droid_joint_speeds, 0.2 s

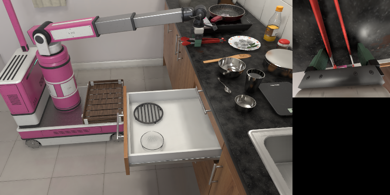R joints 14 100 231 275 0 -100 -9, 939 -245 925, 0 0 -100, -8 -100 0, 84. Camera 526 -1590 1624, 5 76 -65, 100 -8 -2

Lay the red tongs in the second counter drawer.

[0.00, 0.00, 0.000, 0.000, 0.00, 0.00, 0.00, 0.53]
